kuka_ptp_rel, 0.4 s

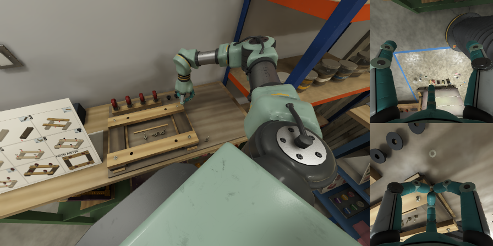R joints 91 61 -108 87 -114 86 -4, 499 -431 68, 0 0 -100, -99 -10 0, 10, tips 0 -12 132, 12 6 132, -11 6 132. L joints -10 121 12 122 -89 88 -82, 347 395 282, 0 0 -100, 0 -100 0, 142, tips 0 82 147, 71 -41 147, -71 -41 147. Torso joints 430. Base. Head -42 52. Camera 80 -52 598, 45 -41 -79, -68 -74 0

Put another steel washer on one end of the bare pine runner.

R: PTP_REL {A1 0.48, A2 -2.48, A3 0.93, A4 2.87, A5 -1.06, A6 1.57, A7 4.76}
R: GRIP(0.0)
L: PTP_REL {A1 0.04, A2 0.03, A3 0.04, A4 0.09, A5 0.01, A6 0.01, A7 0.10}
